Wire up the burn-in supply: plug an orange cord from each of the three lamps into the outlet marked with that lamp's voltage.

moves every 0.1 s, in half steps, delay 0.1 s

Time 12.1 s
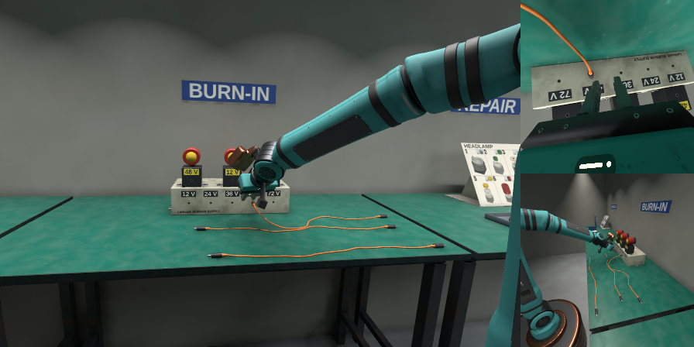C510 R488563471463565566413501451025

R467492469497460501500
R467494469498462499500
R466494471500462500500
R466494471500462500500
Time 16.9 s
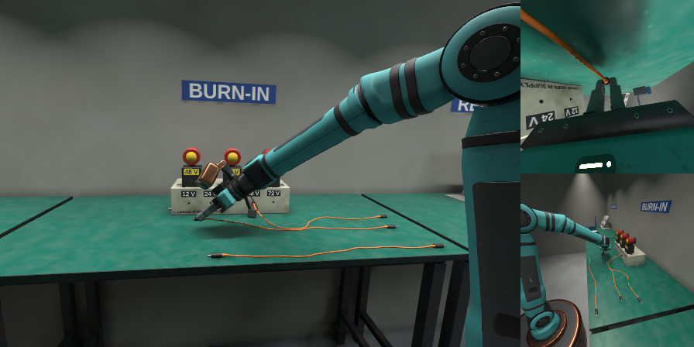C510 R454573451426566513482499402011

R482484519499552490500
R484488516500546493500
R486492515499542495500
R486494513500540496500
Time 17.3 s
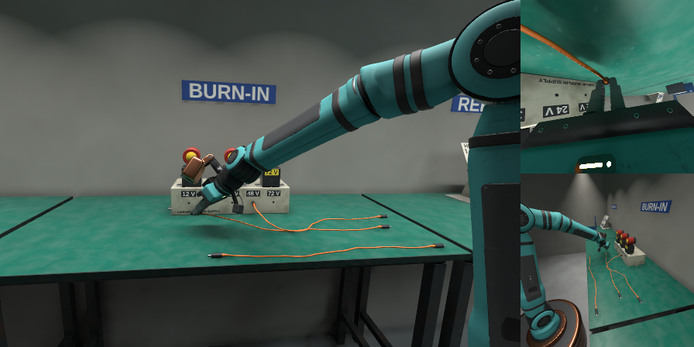C510 R450571455438571535450500413011

R486494513499538497500
R487494514500538500500
R488494512502536501500
R489494515503536502500
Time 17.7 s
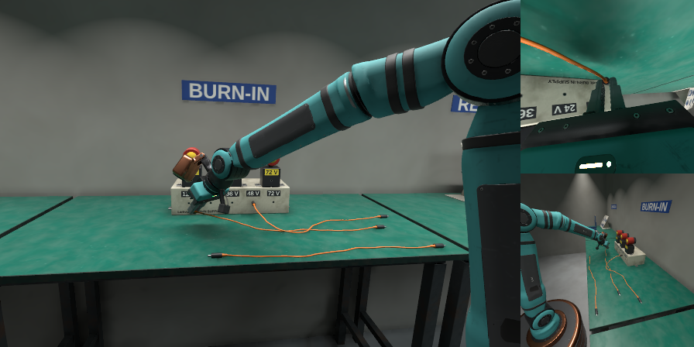C510 R448570457447571546434500425011

R487496514505538503500
R487496518505540503500
R487498518507544504500
R487496522510548506500
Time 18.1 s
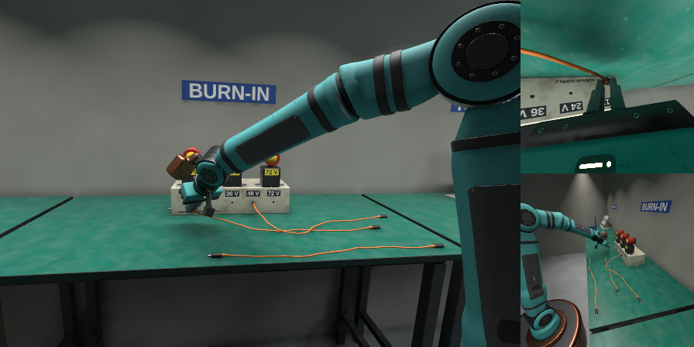C510 R445570461461569562415500447011

R483496529514554508500
R481498537518558508500
R481500544519552507500
R485502545517542503500
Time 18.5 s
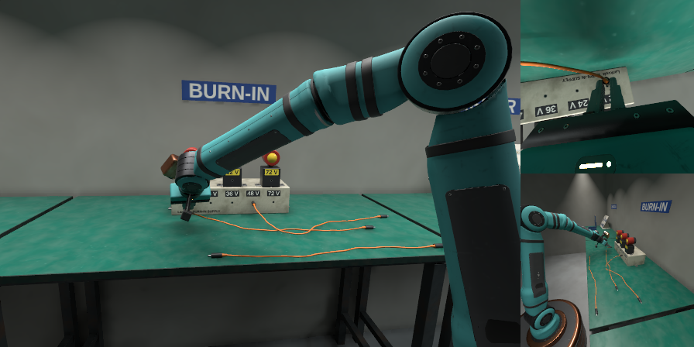C510 R441571468482560578403500477011

R493500531511526502500
hold
hold
hold
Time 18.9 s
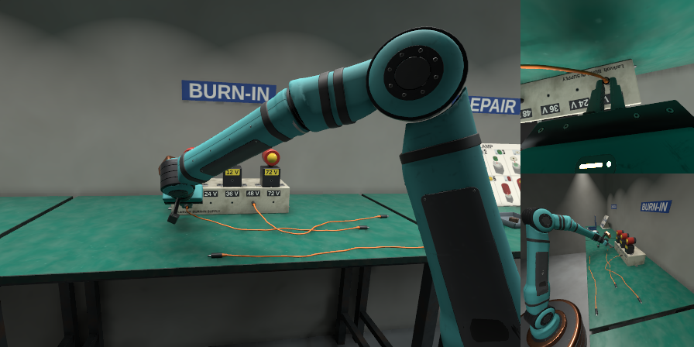C510 R441571471488557581401500485011

hold
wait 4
R500498507
R500498516
R499498518
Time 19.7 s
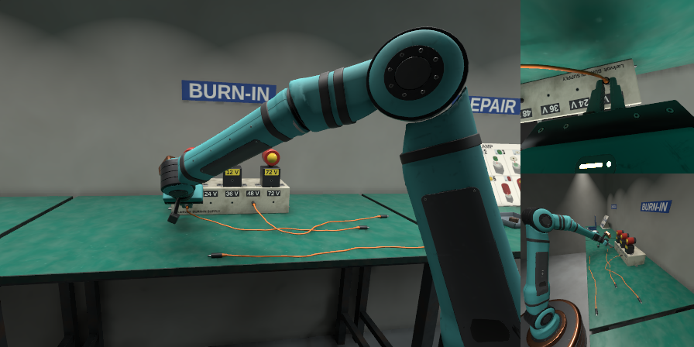C510 R440571472488558581401500485011

R500496516
R498496511502498501500
R500496512
R500496512
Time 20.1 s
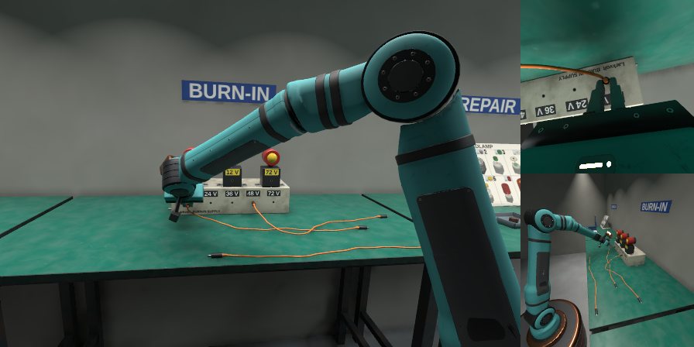C510 R440571475487557581401500484011

R498496515
R499496518
R498496520
R499496518
